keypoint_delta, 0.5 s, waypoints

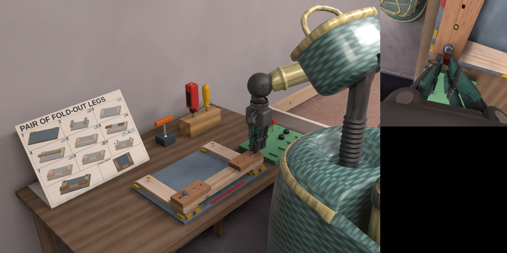R 207 762 1310, -1 100 0, -69 -1 73, 14. Camera 862, -2 46 89, 100 5 0

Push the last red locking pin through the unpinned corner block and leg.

R500499500508501493493501509
